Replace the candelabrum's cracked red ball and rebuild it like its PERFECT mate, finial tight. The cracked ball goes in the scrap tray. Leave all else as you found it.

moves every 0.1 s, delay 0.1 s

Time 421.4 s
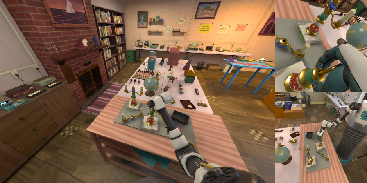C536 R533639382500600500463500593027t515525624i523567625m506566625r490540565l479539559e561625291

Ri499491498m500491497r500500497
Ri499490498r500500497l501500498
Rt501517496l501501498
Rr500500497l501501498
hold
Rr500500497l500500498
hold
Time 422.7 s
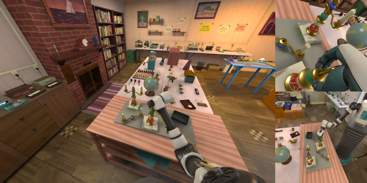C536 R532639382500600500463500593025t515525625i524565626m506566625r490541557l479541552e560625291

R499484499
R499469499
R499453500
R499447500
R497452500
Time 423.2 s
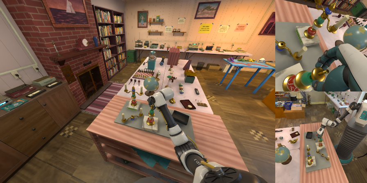C536 R532626382500600500463500593025t515525625i524565625m507566625r490542556l478541551e560620297

R494466501
R486488503
R479508506
R471525509
R466535511
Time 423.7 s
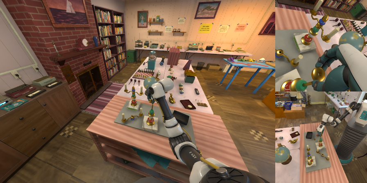C536 R526619384500600500463500593025t515526624i524565625m507566625r490542556l478541551e549620301

R463541511
R462542511
R462542512
R462541512
R463541512
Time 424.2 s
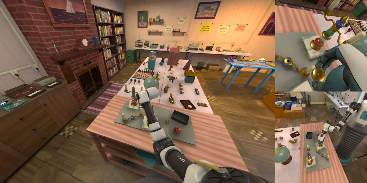C536 R510638390500600499463501593025t515526624i524565625m507566625r490542556l478541551e533622298

R463542512
R467542511
R472541508
R482535505
R491528502
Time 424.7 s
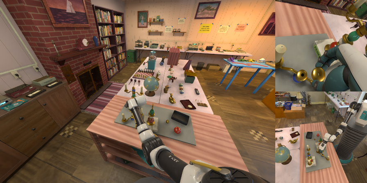C536 R492662397500600499463501593025t515526624i524565625m507566625r490542556l478541551e519619298

R498515500
R500505499
hold
hold
hold
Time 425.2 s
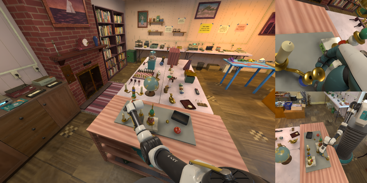C536 R491668397500600500463500593025t515526624i524565625m507566625r490542556l478541551e519619298

hold
hold
R500497499
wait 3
R499504498
R499511497
R499515496
R499514497t502514497i498494499m500494498
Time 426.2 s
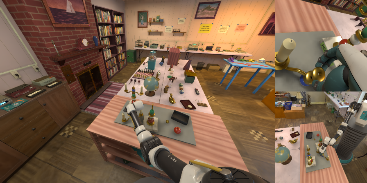C536 R491671397500600500463500593025t515526624i524565625m507566625r490542556l478541551e519619298

R499510498t500505499i499498499m500498499
R500506499t500499500i500501500m500501500
Rt500497500i501503500m500503500
R500499499t500495500i501505500m500505500
Rt500489500i500511500m500512500r500500503l500499501
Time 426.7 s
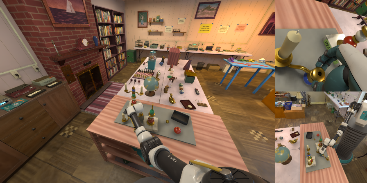C536 R491676397500600500463500593032t515522625i524569625m507569625r490542556l478541551e519619298

Rt500492500m500510500r500499504l501498506
Rt500496500i499506500m500506500r500498507
Rl500499503
R499497499r500499505l500500502
R499489499r500500502l500500502
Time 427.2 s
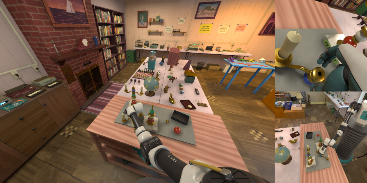C536 R491676397500600500463500593048t515515625i524578625m507578626r490540564l479539557e519619298

R499482499r500500502
R500485498l500500502
R500493498
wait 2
Rt500499500i500502501m500499499
Rt500494501i498508502m499489495
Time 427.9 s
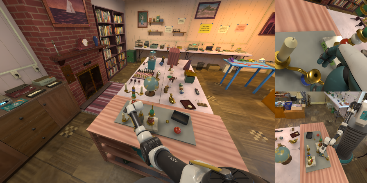C536 R491671397500600500463500593048t515515625i524578626m507578625r490540566l478539560e519619297

Rt500484501i495518501m498474480
Rt500477499i494522498m499468462
Rt501479497i494518496m501478457
Ri496510497
Rm501498489
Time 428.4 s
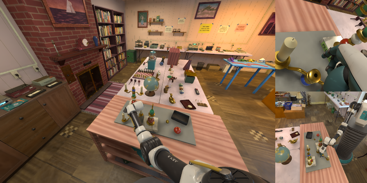C536 R491671397500600500463500593067t515492624i517603624m506544582r490540566l478539560e519619297

Rt500498500m500500496
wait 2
R501486504500501502500t500514502i500486502
R503472510499502503500t500516502i500482502
R505456516499504505500t500514501i500484501
R508450518499505506500t500509500i500489500
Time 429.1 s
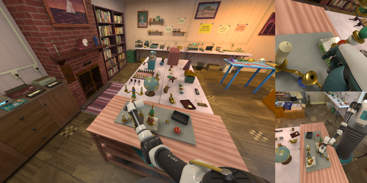C536 R492665400497600499465500594051t515501625i515591626m506544575r490540566l478539560e520617301

R513446518499505507500t499509500i499496500
R519447516498506507500t499503500i499495500
R531454510498507508500t500502500i500497500
R542463503498507508500t500502500
R551475495498507508500t500501500
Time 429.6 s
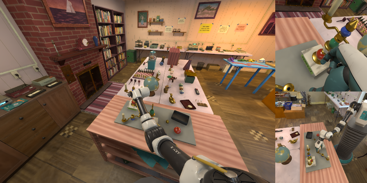C536 R500642407486599498474498597039t515509625i515582626m506544575r490540566l478539560e526612308

R554485490498506507500t500502500
R556494485498506507500
R556497483499505507500t500498500
R554501479499506507500t500503499i500494499m500500499l500500499
R551504474498506507500t500502500i500499500l501500500
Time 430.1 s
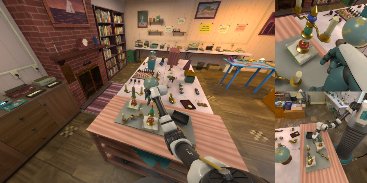C536 R526636402473596498485498599037t515511625i515581626m506544575r490540566l478539560e552616304

R541510466498506508500t500505500i500495500
R529513460498506508500t500501500i500503500
R513514462499505506500t500499500m500500501
R502511470499504504500
R497507483499502503500t500499500
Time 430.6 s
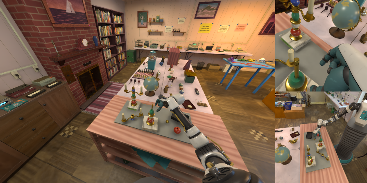C536 R543641386462592499495499600033t515513625i515580625m506544574r490540566l479539560e583616286

hold
hold
hold
hold
hold
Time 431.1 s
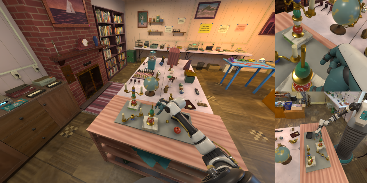C536 R543643382459591499497500600035t515512625i515581625m506544575r490540566l479539560e587616282

R484502498
R471505498t500506499i500494500
R470505498t500512499i500488500
R481502499t500512500i500488500
R492500499t500510500i500489500
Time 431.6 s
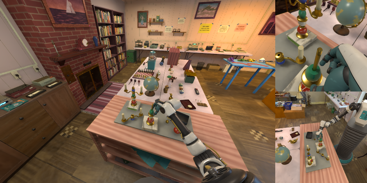C536 R534645382459591499497500600024t515520624i515573625m506544575r490540566l479539560e576623283

Ri500489500
Rt501501499i501497499m500500499
R499499499t501508498i501491497m500500497r500501498l500500498
Rt501516496i502487496r500500497
Rt501517496i502486496m500500497l500500497
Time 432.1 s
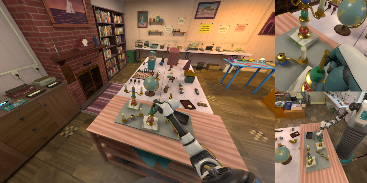C536 R533645382459591499497500600019t515522624i515568625m506544573r490540565l479539559e575623283

Rt501518496i502484496m500500497r500500497
Rm500500497r500500497l501500498
Rm500500497l501501498
Rm500500497r500500497l500501498
R499496500
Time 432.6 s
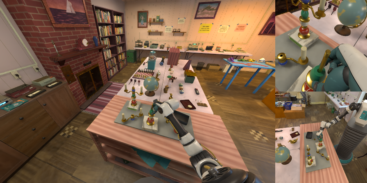C536 R533645382459591499497500600017t515524624i515568625m506544568r491540561l479540555e575623283

R499484500m500500497r499500497l500500498
R499468499
R499452499m500500497r500501498l500501498
R499443499
R499439499
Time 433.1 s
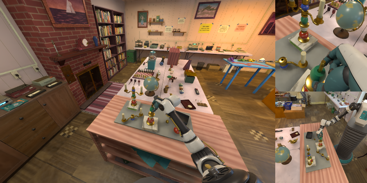C536 R533632382459591499497500600018t515524624i515568625m506544564r490541557l478541552e579618288

R500443499m500501499r499501499l500501499
R502458501
R505477504
R510502508500501500500r500502499
R516522512500502500500
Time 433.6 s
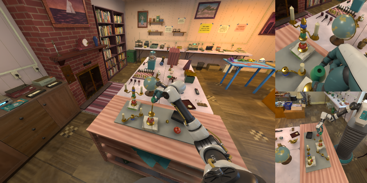C536 R534612383459591499497500600018t515524624i515568625m506545563r490542556l478542551e582611295

R521539516500502500500
R524546518500503500500
R525551518
R524551518501503500500
R523552517501503499500
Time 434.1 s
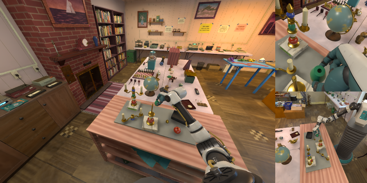C536 R546634392459591500501501600018t515524624i515568625m506545563r490543556l478542551e583613291

R522552516501503499500
R521553516500503499500
R519553515500503500500
R517553513501503500500
R515553511501503500500
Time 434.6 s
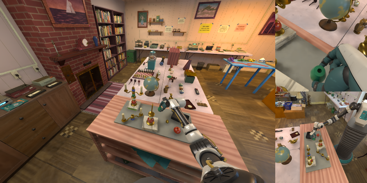C536 R556658400459591501505501600018t515524624i515568625m506545563r490543556l478542551e576616293

R510547507
R505540504
R501529501
R500518500
R500507499
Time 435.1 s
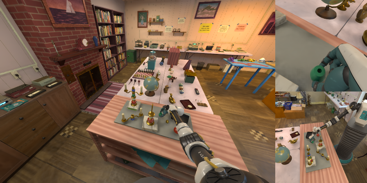C536 R561681403459591503508501600018t515524624i515568625m506545563r490543556l478542551e566615301

R499501498
hold
hold
hold
hold
R499498498500501499500t501513497i502487497
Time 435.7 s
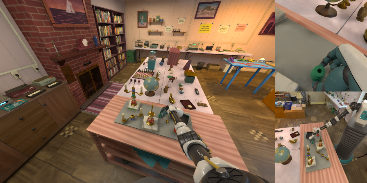C536 R561684403459591503508500600018t515524624i515568625m506545563r490543556l478542551e565614303

Rt500504499i500496499
R499498498500500500500t500499500i500501500
R500498499500499500500t500497500i500503500
R500498499t500495500i500505500
R500496498t500489500i500512500m500499505r500498504l501498503
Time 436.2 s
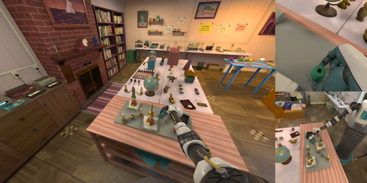C536 R562684403460591503508500600022t515521624i515571625m506545563r490543556l478542551e565614302

R502484497t500492500i500509500m500500506l500499503
R505472495t500496500i500504500m500500506r500498507l501498505
R499465489500499500500t500490500i500510500m500500506r500500504l500499502
R489463482500497500500m500499505r500500503l500500502
R477462474500496500500m500499504r500500502l500500502
